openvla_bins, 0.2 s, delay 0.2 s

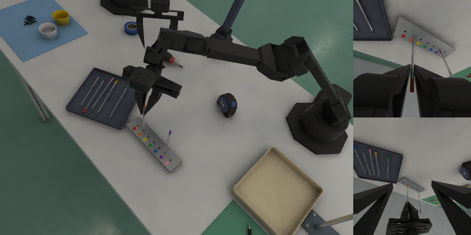R -63 -220 780, -8 90 42, 99 2 15, 66. L -89 -16 692, -30 84 46, 92 38 -9, 6. Camera 713, 14 -53 -84

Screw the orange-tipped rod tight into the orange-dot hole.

128 128 128 128 128 128 255 127 128 128 123 157 170 0
